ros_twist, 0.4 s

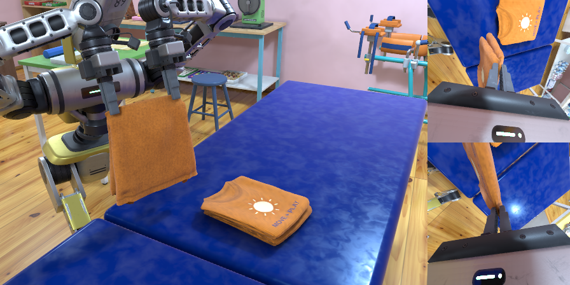R 407 -85 308, 31 1 -95, 95 3 31, 6. L 402 78 307, 31 1 -95, 95 3 31, 6. Base. Camera 1208 -387 615, -73 53 -43, 59 81 -1

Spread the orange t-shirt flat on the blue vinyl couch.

right_twist: {linear: {x: 0.000, y: 0.000, z: 0.000}, angular: {x: 0.00, y: 0.00, z: 0.00}}
right_gripper: {position: 0.006}
left_twist: {linear: {x: 0.000, y: -0.001, z: 0.000}, angular: {x: 0.00, y: 0.00, z: -0.02}}
left_gripper: {position: 0.005}
cmd_vel: {linear: {x: -0.122, y: 0.014}, angular: {z: -0.615}}
